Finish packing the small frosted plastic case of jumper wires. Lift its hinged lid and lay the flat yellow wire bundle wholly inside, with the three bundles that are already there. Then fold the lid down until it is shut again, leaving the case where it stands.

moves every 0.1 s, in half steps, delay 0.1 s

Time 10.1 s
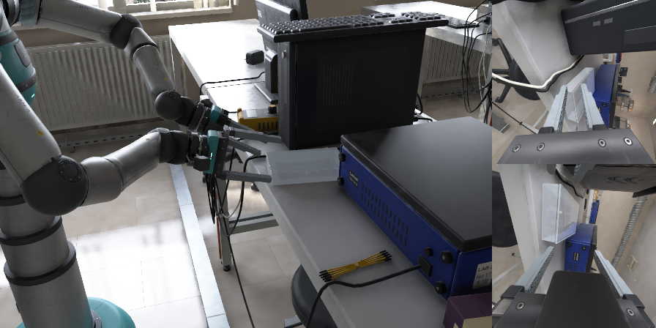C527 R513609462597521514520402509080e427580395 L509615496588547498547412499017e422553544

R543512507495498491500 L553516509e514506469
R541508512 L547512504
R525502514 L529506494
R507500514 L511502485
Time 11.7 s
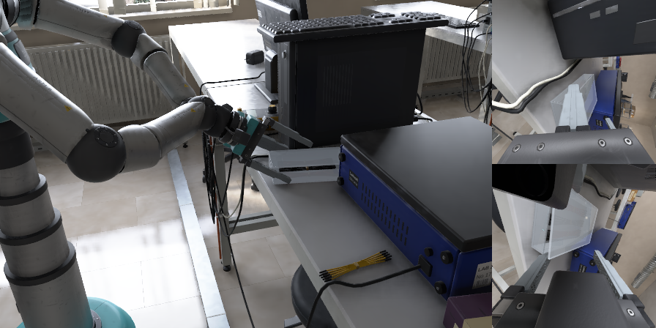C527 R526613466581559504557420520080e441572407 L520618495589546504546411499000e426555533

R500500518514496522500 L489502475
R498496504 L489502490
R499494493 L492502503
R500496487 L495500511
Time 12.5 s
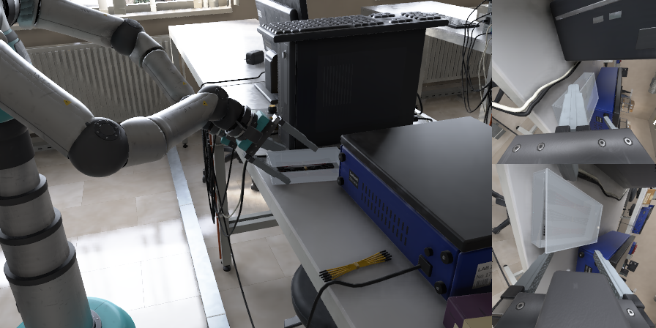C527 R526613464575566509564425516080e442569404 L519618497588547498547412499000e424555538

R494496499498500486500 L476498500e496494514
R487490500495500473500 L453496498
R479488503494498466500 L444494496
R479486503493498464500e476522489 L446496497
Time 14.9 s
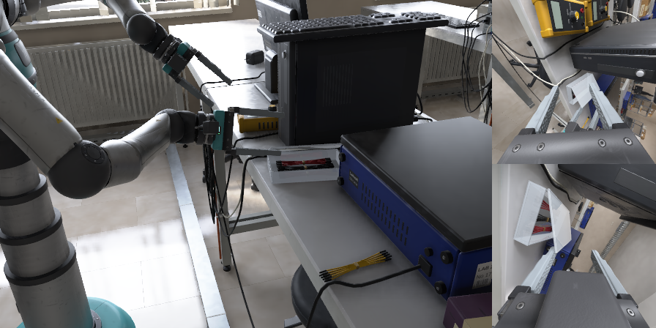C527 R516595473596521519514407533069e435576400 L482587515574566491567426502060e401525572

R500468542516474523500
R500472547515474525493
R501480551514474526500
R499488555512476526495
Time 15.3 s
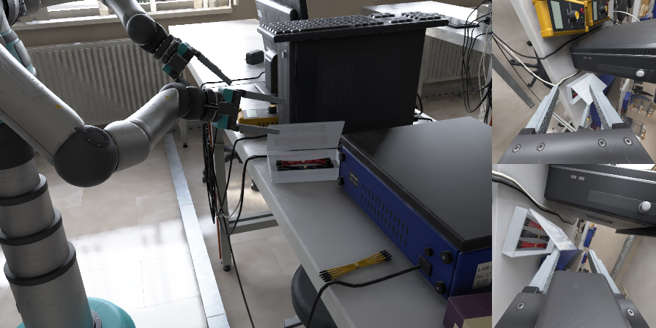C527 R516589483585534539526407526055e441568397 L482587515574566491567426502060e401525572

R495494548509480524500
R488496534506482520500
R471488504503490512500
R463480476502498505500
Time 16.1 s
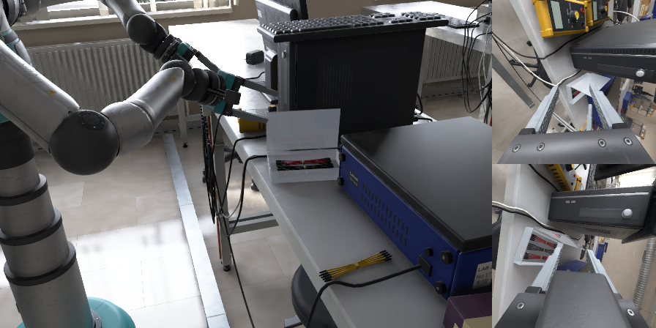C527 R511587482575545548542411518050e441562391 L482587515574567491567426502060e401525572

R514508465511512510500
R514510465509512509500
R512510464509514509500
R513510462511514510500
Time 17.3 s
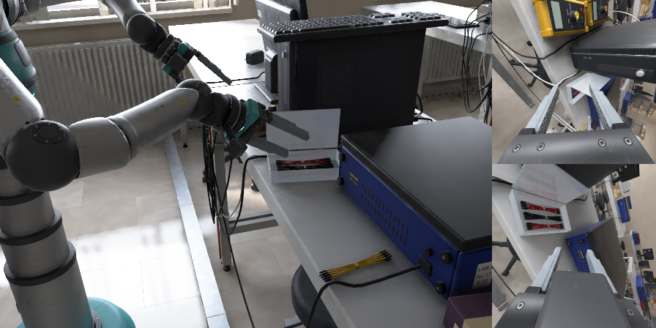C527 R523595448577556531564431466050e434559378 L482587515574566491567426502060e401525572

R521520431520526518500
R521518431520526518500
R520518432519526520500
R521520431519526520500
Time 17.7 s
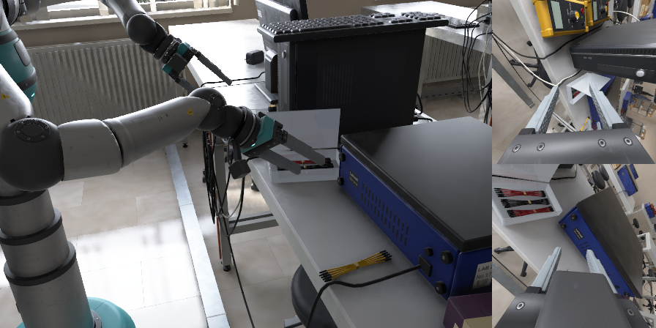C527 R528599433574563526564447444050e432558375 L482587515574567491567426502060e401525572

R523520431520526518500
R523518431520526518500
R521518431519526520500
R520518432519526520500
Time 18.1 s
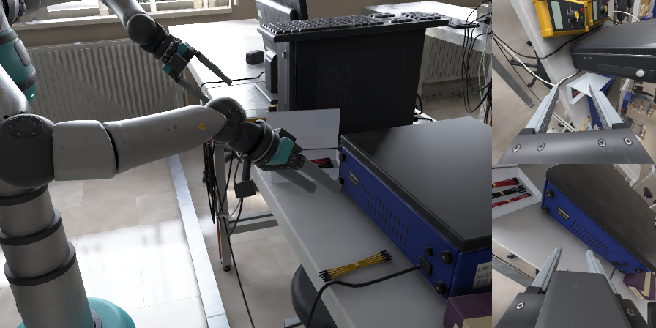C527 R532604418569569522557466425050e432556374 L482587515574566491567426502060e401525572

R520518439518524517500
R517516444515522516500
R514512456512518512500
R510510469509514509500
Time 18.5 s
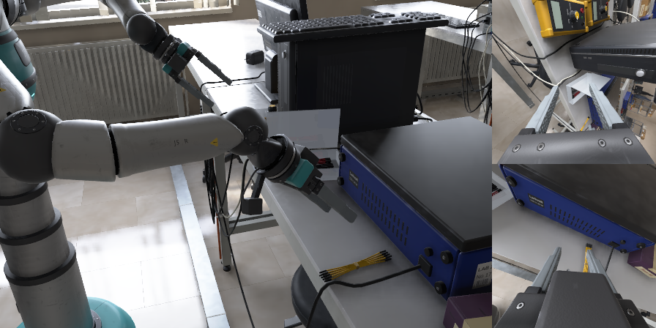C527 R536607406564574519547482414050e434555375 L482587515574566491567426502060e401525572

R507508475507510508500
R508506473507510508500
R508506473507510508500
R508508473507510508500
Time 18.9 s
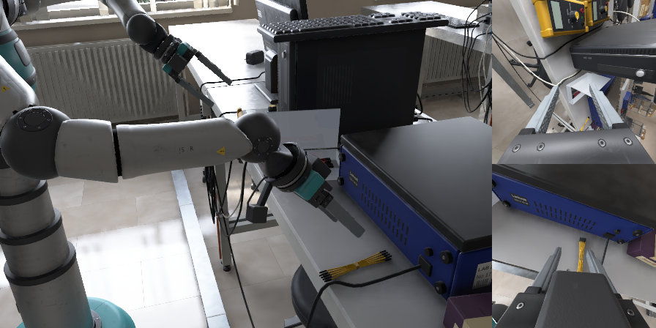C527 R538608400561577519541490409050e436555377 L482587515574566491567426502060e401525572

R508508473508510506500
R508508473508510506500
R508508473507510508500
R507506477507510508500
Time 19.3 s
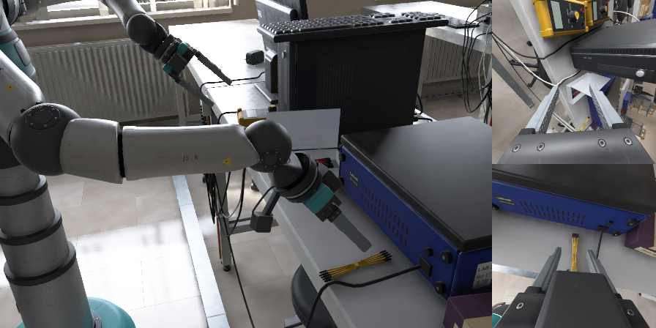C527 R540610394558579519535497406050e438555379 L482587515574566491567426502060e401525572

R504504486
hold
R501500498500502500500
hold
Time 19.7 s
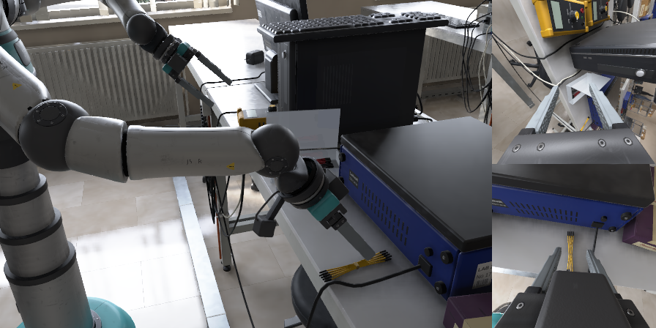C527 R540610392557580519532500405050e439554380 L482587515574566491567426502060e401525572

hold
R499528506500500500496
R499554511
R499562511500500500496
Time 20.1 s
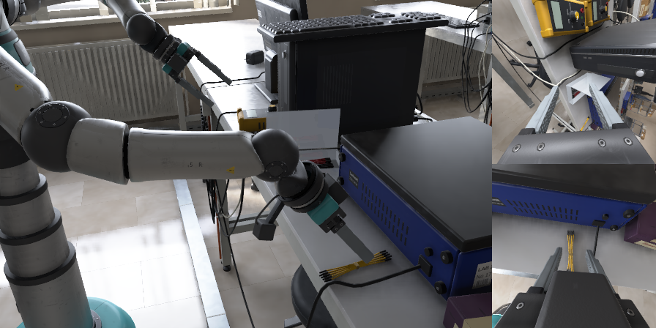C527 R540616393557580519531500405046e440557383 L482587515574566491567426502060e401525572

R500550504
R500530500500502500497
R500510500
hold
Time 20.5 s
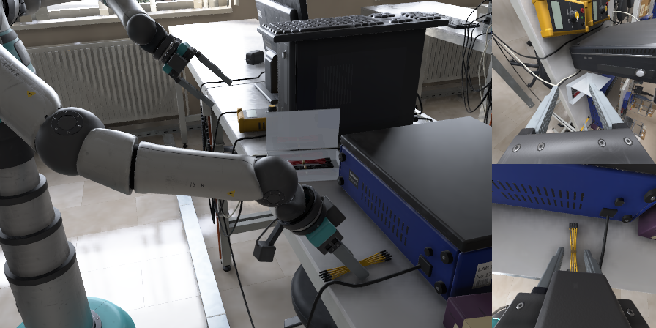C527 R540623394557580519531500405040e441559386 L482587515574566491567426502060e401525572

R500500500499500502496
hold
R500500500500498500496
hold
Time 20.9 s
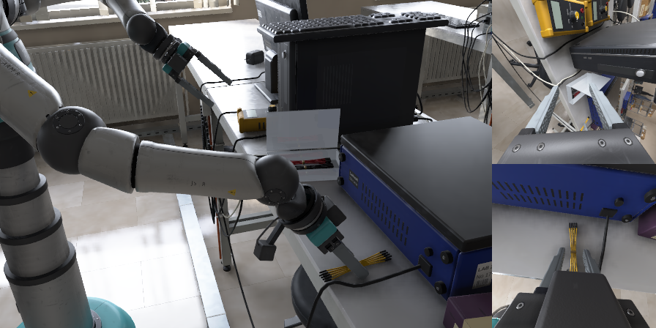C527 R540623394557580519531500405032e441559386 L482587515574566491567426502060e401525572

R500500500500500500496
R500500500
R500500500500500500496
hold
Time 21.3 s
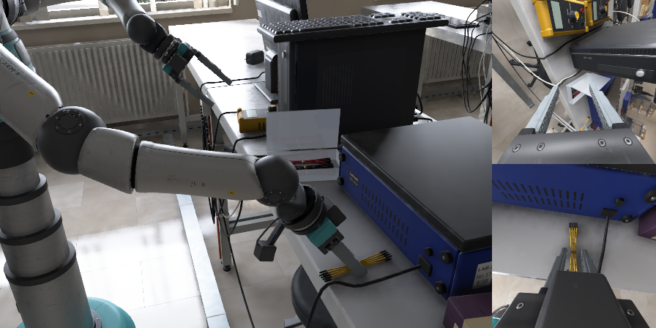C527 R540623394557580519531500405024e441559386 L482587515574566491567426502060e401525572

R500500500500500500496
hold
R500500500500500500496
hold
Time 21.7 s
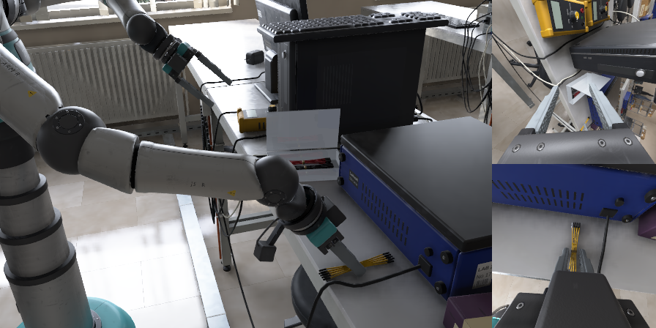C527 R540623394557580519531500405019e441559386 L482587515574566491567426502060e401525572

R500496500500500500496
R498468504500500500505
R493440510500502500500
R477434531500504500500e474476448
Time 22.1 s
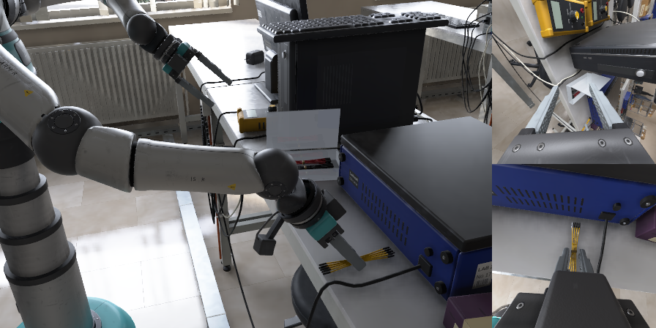C527 R540616395557580518531500405019e439557382 L482587515574567491567426502060e401525572

R459446560500506500500
R448468579500508500500
R443482588502508501500
R440488591502510501500
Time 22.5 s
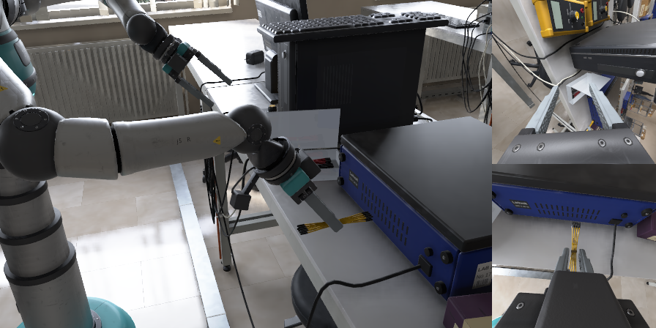C527 R529609410558580515526499403019e433555374 L482587515574567491567426502060e401525572

R440488591502510501500
R442488592503510499500
R444490591502508501500
R452492594500508500500
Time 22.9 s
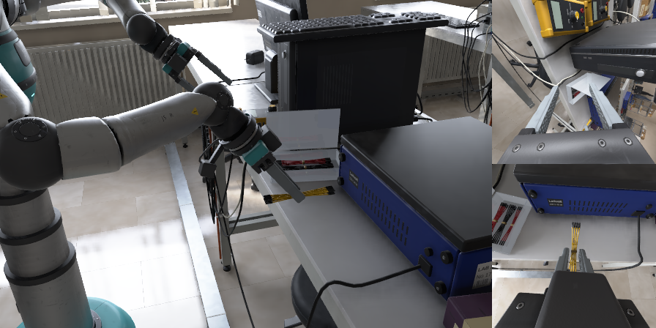C527 R517606429559580511519500402019e433559376 L482587515574567491567426502060e401525572

R464494600500508500500
R484496605500508500500
R504500605500506500500e543524588
R528504601500504500500
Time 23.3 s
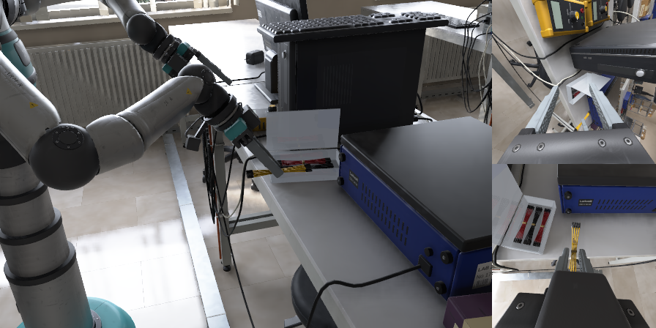C527 R513606451560580508513500401019e439566392 L482587515574566492567426502060e401525572

R546508596
R555510590500502500500
R559510582
R554508569
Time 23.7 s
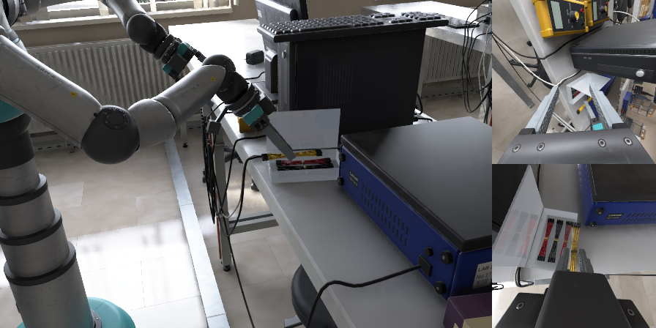C527 R524608471560580506511500401019e447566414 L482587515574566492567426502060e401525572

R544508553
R524506529
R509502509
hold
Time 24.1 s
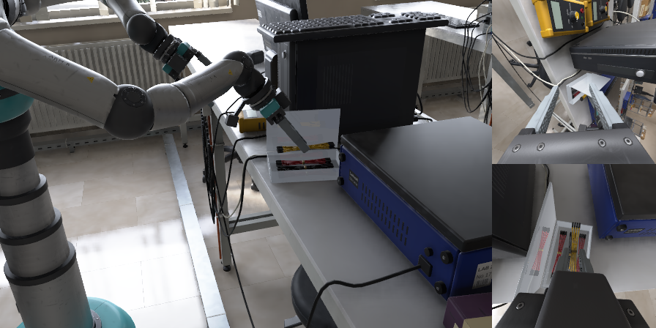C527 R529609478560580507511500401019e449563424 L482587515574566491567426502060e401525572

hold
R500500500
hold
R501512498
R502534496
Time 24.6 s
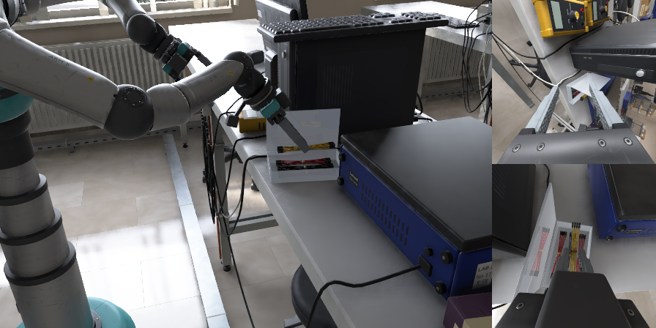C527 R530609478560580507511500401019e449563424 L482587515574566491567426502060e401525572

R501546498
R501544498
R502530501500500500514
R500514500
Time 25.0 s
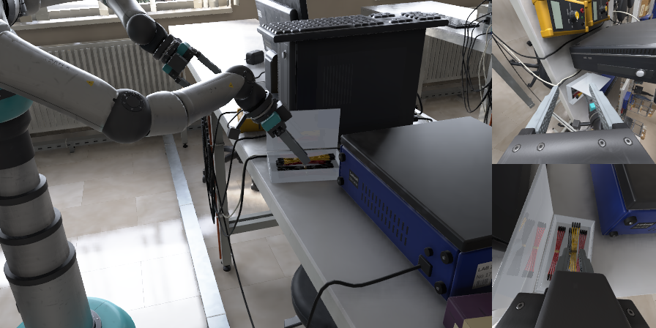C527 R530618477560580507511500401019e447566426 L482587515574567491567426502060e401525572

hold
hold
R494488499
R485464500
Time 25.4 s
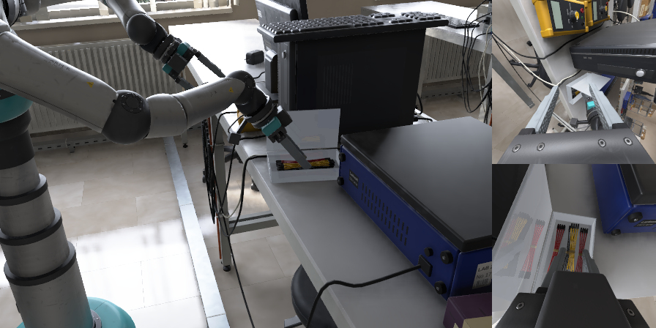C527 R530618477560580507511500401033e447566425 L482587515574566491567426502060e401525572

R466448497504498502503e503494460
R445444494506496505500
R430450494509494509503
R421456494511492510500
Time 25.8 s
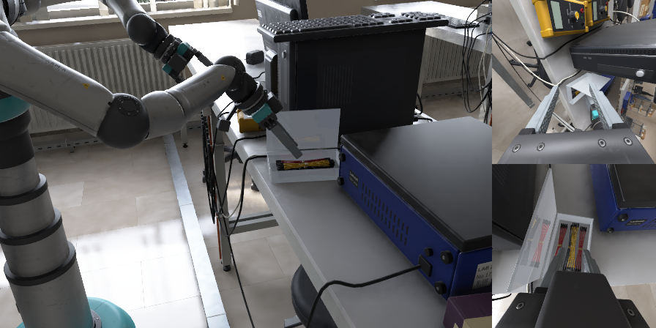C527 R521608477558581511514503401039e447566415 L482587515574566491567426502060e401525572

R423462495511492510503
R431468497511492510500
R451480497507494508500
R477492498
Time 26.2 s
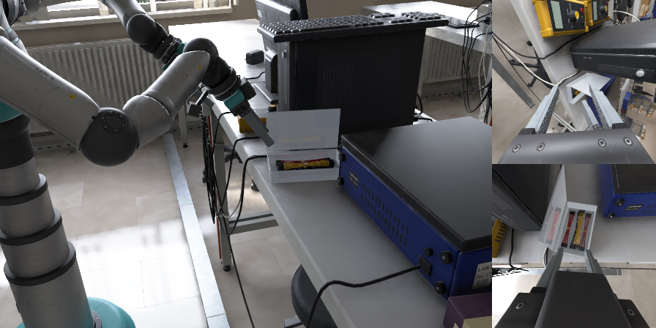C527 R505600476552583520519512403042e444568406 L482587515574567491567426502060e401525572

hold
R501500503
hold
R500496515
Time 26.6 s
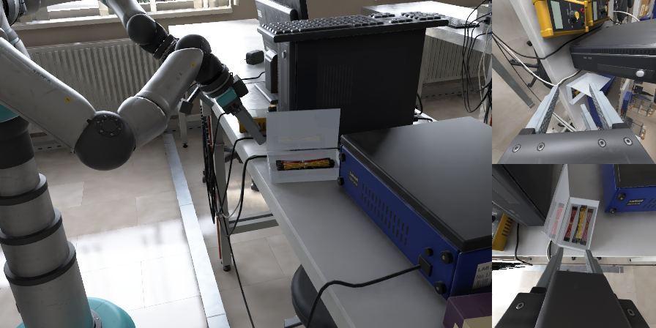C527 R504600476551584521519513403042e444568406 L482587515574567491567426502060e401525572

R497494539502498501500
R499492555
R506492558
R523492546502500501500
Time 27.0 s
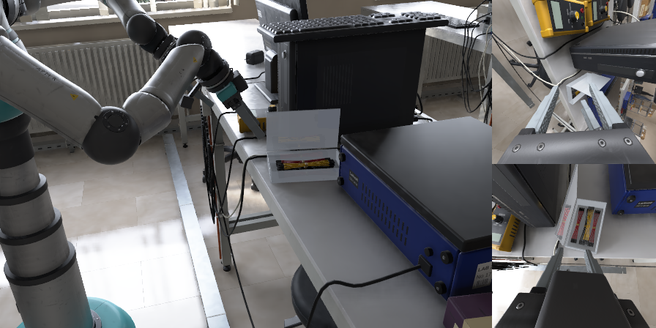C527 R504598484550584522520514403042e446567415 L482587515574566491567426502060e401525572

R544496525
R547498498504506502500
R532500473509516504500e504492486
R514504460515524507497
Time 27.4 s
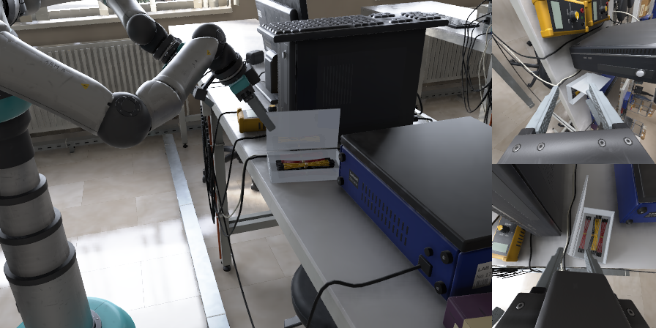C527 R512597488550584522517516403042e448564418 L482587515574567491567426502060e401525572

R504504458516528508500
R497508463518530508500
R495508469518532508500
R496512471518534508500
